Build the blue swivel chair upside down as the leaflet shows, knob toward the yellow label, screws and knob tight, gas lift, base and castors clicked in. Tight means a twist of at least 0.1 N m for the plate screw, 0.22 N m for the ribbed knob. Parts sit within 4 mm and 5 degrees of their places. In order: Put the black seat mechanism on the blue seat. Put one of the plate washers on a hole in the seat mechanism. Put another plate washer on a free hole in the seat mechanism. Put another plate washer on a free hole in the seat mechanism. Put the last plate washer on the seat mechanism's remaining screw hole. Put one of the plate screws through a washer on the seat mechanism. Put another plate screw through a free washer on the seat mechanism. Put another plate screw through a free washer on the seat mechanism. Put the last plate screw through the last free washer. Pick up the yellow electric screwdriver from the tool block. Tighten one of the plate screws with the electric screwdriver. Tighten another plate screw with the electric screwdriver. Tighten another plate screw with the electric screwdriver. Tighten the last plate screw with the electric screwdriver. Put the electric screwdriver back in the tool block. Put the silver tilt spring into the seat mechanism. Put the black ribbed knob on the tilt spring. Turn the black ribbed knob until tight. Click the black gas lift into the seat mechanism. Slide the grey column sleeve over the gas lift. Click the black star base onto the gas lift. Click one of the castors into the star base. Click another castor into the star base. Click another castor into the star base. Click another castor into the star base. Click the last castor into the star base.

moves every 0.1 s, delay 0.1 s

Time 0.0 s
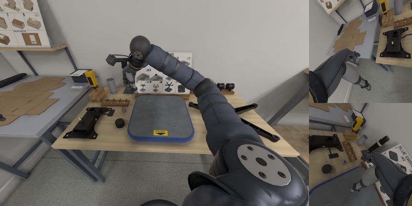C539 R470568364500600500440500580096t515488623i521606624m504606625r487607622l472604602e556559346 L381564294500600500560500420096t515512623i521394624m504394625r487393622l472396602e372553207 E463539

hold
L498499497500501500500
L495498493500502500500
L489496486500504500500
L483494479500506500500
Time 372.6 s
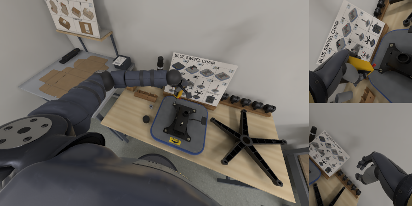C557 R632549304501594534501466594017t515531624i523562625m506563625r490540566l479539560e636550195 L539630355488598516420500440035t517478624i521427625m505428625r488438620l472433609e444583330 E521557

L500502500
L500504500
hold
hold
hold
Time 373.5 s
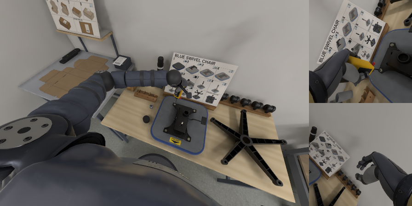C557 R632549304501594534501466594017t515531624i523562625m506563625r490540566l479539560e636550195 L539630356488598516421500439033t525478624i519427625m504432625r488438621l472433609e445583331 E521557

Lt489457482r500501500
L502504498t486457482
L502503499t485457482r501500500
L502501499t484457481i502531489m502509496r500498500
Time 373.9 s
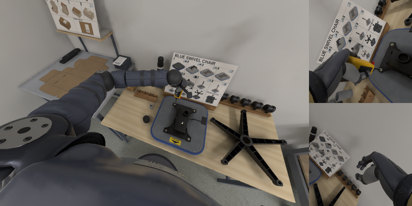C557 R632549304501594534501466594017t515531624i523562625m506563625r490540566l479539560e636550195 L539630356487598516421500438032t529477623i518426625m503433624r487438621l472433609e445583331 E521557

L501499499
L502498499t483457481r500501500
Lr500504499
hold
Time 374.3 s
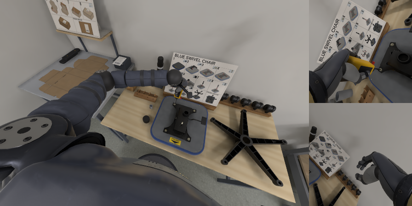C557 R632549304501594534501466594017t515531624i523562625m506563625r490540566l479539560e636550195 L539629355487598515422499438033t528477624i520426626m504433624r487436621l472433609e445583330 E521557

Li501530490r500499500
Lr500496501
hold
L502498499500503499500r500501500
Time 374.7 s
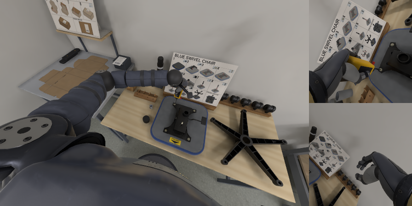C557 R632549304501594534501466594017t515531624i523562625m506563625r490540566l479539560e636550195 L539629355487598516422499438033t528477624i520426626m504432624r488438621l472433609e445583330 E521557

L502498499500499499500r500504499
L502497500500494499500
L501496500500490499500r500498500
L501496500500487499500r500495501
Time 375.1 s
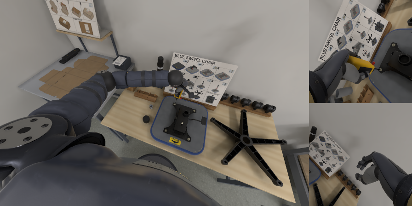C557 R632549304501594534501466594017t515531624i523562625m506563625r490540566l479539560e636550195 L539629355486598515426499433034t525478624i521426626m504431625r488440620l472433609e447583330 E521557

L501495500500486499500t487456480i499530490r500497501
L501495500500486500500i499529490r500504499
L500495500500486500500
L500494500500486500500t493457481m501515495r500502500e513498500
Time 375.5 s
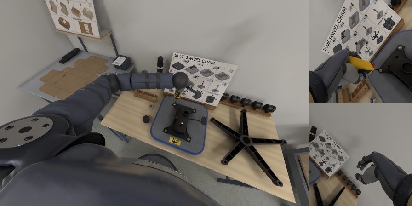C557 R632549304501594534501466594017t515531624i523562625m506563625r490540566l479539560e636550195 L539629355483598511443500418035t517478624i522426626m505428625r487437621l472433609e451585329 E521557

L499494499500487500500i497527491m500516495r500497501e512497501
L499494499500490500500t496457481r500495501
L500494498499494501500
Lt502458482r500501500
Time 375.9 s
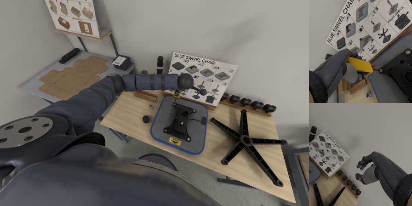C557 R632549304500594534501466594017t515531624i523562625m506563625r490540566l479539560e636550194 L539629355483598509461501408035t509477624i523428625m506426626r487437621l472433609e456586328 E521557

Lt504458482r500505499
hold
L499500499t511457482r500503499
Lt512456482r501500500
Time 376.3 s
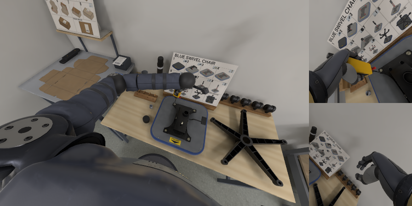C557 R632549304501594534501466594017t515531624i523562625m506563625r490540566l479539560e636550195 L539628355482598508463500407034t503478623i522430625m506427625r487437621l472433609e458586329 E521557

hold
Lt513456482r500501500
L499497499
L499495499t514456481i498523492
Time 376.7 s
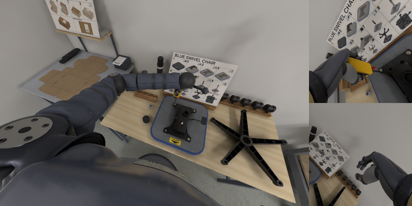C557 R632549304501594534501466594017t515531624i523562625m506563625r490540566l479539560e636550195 L539628355481598507463500407034t506478623i522430625m506427625r487437621l472433609e458585329 E521557

L500491499500501500500m499517494r500499500
L501487499
L501483496500503500500
L502481491500507500500i498526491r501501500
